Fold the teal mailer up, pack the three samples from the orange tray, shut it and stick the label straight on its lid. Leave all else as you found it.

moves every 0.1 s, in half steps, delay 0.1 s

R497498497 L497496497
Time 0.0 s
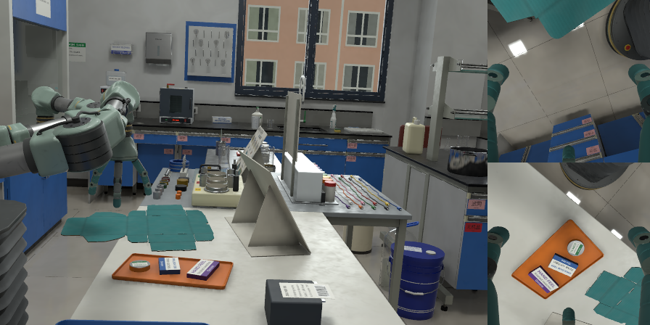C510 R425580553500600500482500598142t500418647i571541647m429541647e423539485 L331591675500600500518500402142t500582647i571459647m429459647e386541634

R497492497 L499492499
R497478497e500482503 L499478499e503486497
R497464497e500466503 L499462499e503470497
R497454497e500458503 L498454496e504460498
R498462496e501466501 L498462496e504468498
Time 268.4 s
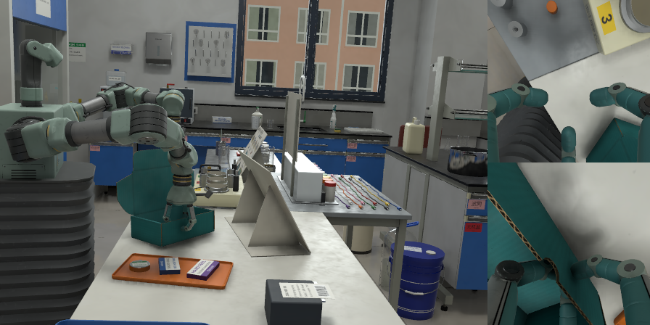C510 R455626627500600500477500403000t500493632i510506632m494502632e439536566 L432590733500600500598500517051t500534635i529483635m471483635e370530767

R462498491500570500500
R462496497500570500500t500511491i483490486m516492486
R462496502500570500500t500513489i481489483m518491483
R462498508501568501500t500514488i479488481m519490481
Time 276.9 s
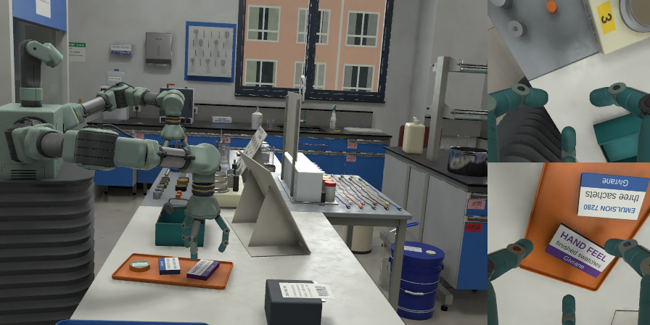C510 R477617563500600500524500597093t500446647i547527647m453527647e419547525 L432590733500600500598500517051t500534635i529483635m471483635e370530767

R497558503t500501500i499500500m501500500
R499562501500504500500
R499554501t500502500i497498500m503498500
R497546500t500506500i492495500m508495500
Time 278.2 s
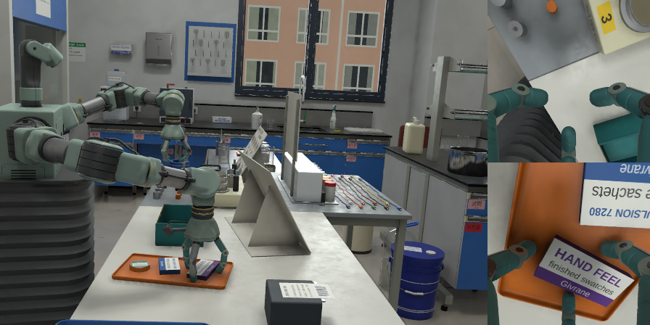C510 R477633563500600500526500596074t500453646i538522646m462522646e420554526 L432590733500600500598500517051t500534635i529483635m471483635e370530767

Rt500513498i485492497m514492497
R497496500t500513498i485492497m515492497
Ri485493496
Rt500510498
Ri485493496m515493496
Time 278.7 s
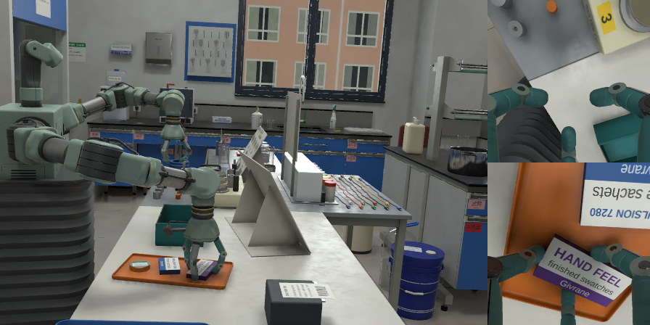C510 R477633563500600500526500596061t500461646i533518646m466518646e420554526 L432590733500600500598500517051t500534635i529483635m471483635e370530767

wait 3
R497466500
R493438507
R471422536499494499500
R445432572500490500500e502464504
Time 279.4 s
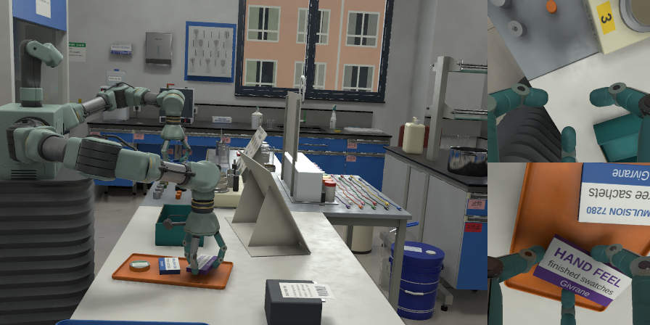C510 R476625565500600500526500597061t500461646i533518646m466518646e419551525 L433590733500600500598500517051t500534635i529483635m471483635e370530767

R428444600500486500500
R427452613500486500500
R433458622500486500500
R440462626500486500500
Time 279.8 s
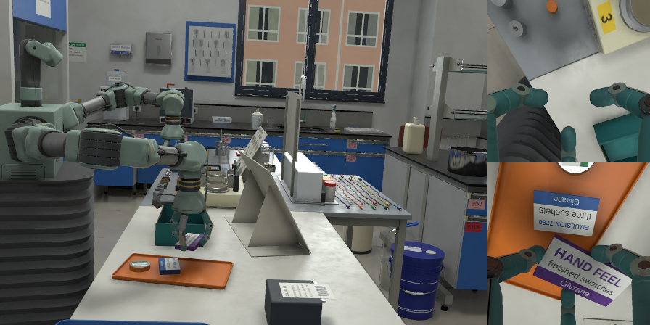C510 R464617583501600500518500598061t500461646i533518646m466518646e421546528 L432590733500600500598500517051t500534635i529483635m471483635e370529767

R449468631501486501500
R455472634501484501500e557480585
R463478637501484501500
R470482638500484500500
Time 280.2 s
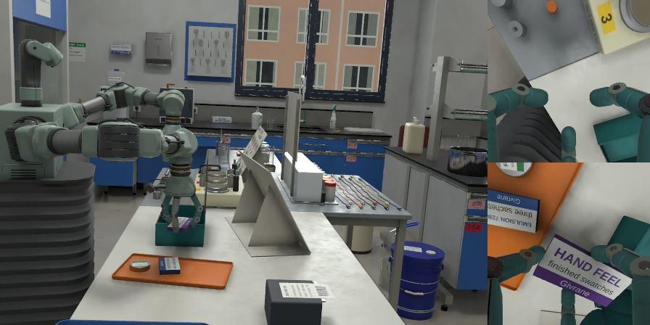C510 R457612603501600500510500600061t500461646i533518646m466518646e428544537 L433590733500600500598500517051t500534635i529483635m471483635e370530767

R479486640500486500500t500509498i485494496m516494496
R486492639500486500500
R496498640501486501500
R503510630501486501500
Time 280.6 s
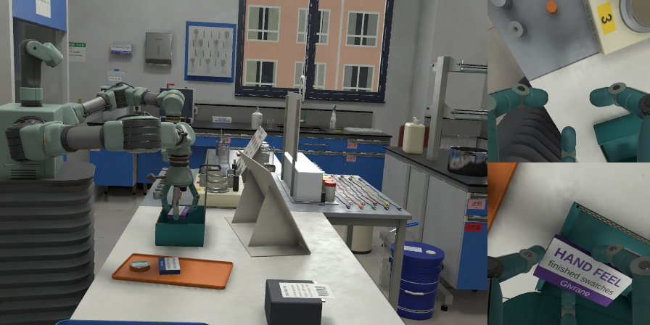C510 R454611627500600499501501600061t500461646i533518646m467519646e437542557 L432590733500600500598500517051t500534635i529483635m471483635e370529767

R505542590503490500500
R502576544
R500594508501498499500
R498592496
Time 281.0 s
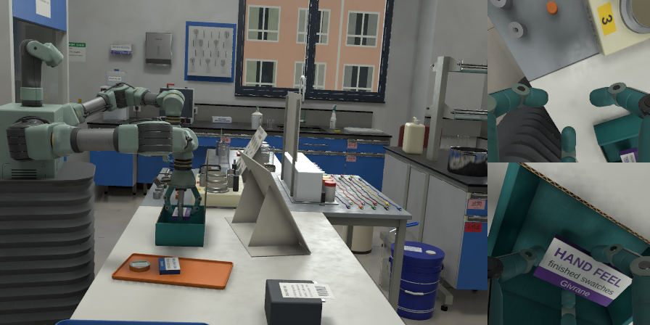C510 R454621642500600500495500600061t500461646i533518646m467519646e442549574 L432590734500600500598500517051t500534635i529483635m471483635e370529767

R498572496
R499554499
R499530499
hold
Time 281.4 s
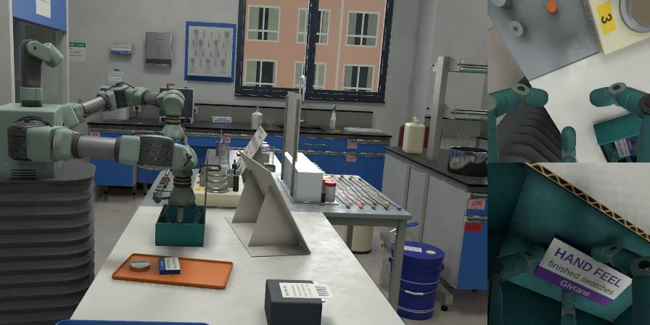C510 R454632642500600500495500600061t500461646i533518646m467519646e442555574 L432590733500600500598500517051t500534635i529483635m471483635e370529767

hold
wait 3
R497496497
R498496496i484494496m516494496
hold
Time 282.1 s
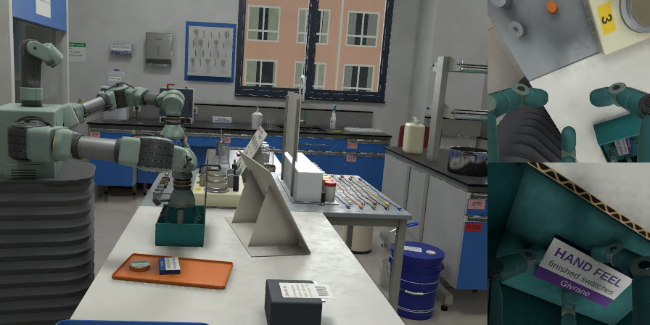C510 R454633642500600500495500600061t500461646i533518646m467519646e442557574 L432590734500600500598500517051t500534635i529483635m471483635e370529767

R498498496
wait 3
Rt500504499i492497498m508497498
Rt500499500i500500501m501500500
Rt500498500i501501500m499501500
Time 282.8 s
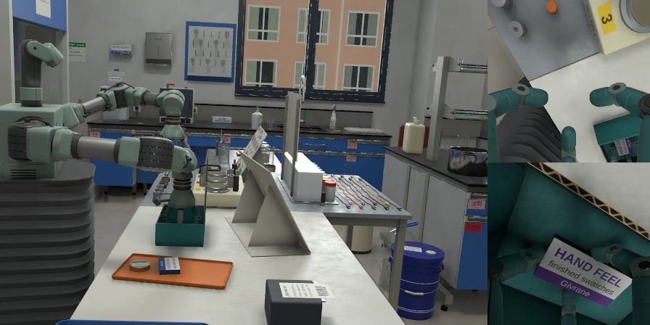C510 R454633642500600500495500600061t500461646i533519646m466519646e442557574 L432590734500600500598500517051t500534635i529483635m471483635e370529767

Rt500497500i502501500m498501500
Rt500497500i503502500m497502500
Rt500493500i507504500m493504500
Ri506504500
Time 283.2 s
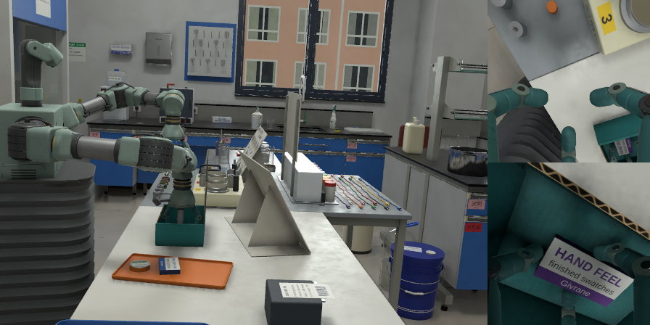C510 R454633641500600500495500600070t500457646i537521646m463521646e442557574 L432590733500600500598500517051t500534635i529483635m471483635e370529767

Ri506504500
Rt500498501
Ri501501501
R499474499
R499432499e500454503
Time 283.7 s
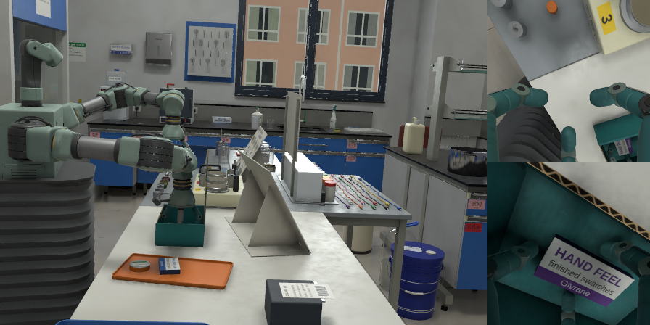C510 R454633642500600500495500600080t500452647i542524646m458524646e442557574 L432590734500600500598500517051t500534635i529483635m471483635e370529767

R499394499e497428494
R497374497
R496394499
R496434499
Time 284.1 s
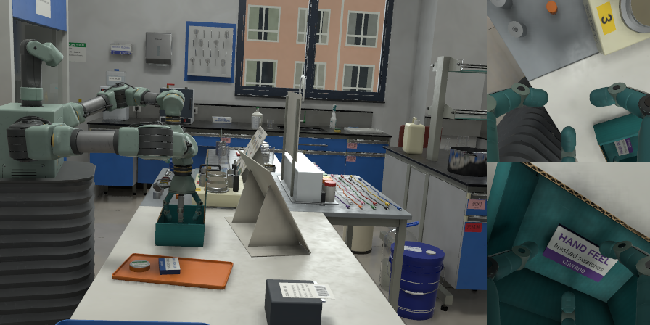C510 R454619642501600500495500600081t500452647i542524647m458524646e442547573 L432590733500600500598500517051t500534635i529483635m471483635e370529767

hold
hold
R500498497
hold
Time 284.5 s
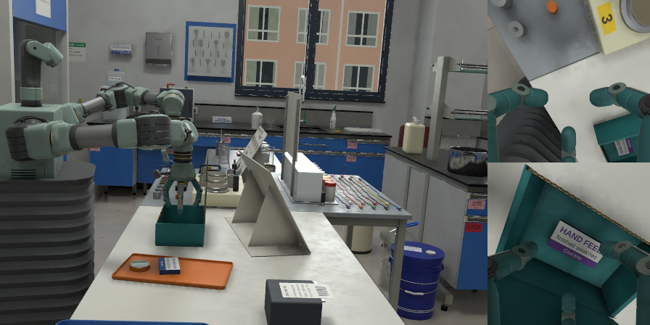C510 R454611642500600500495500600081t500452647i542524647m458524646e441542573 L432590734500600500598500517051t500534635i529483635m471483635e370530767

R498500470500498500500t500498500i501501500m499501501
R498504424500496500500
R499508380500492500500t500497500i502502500m498502501
R498510354500492500500
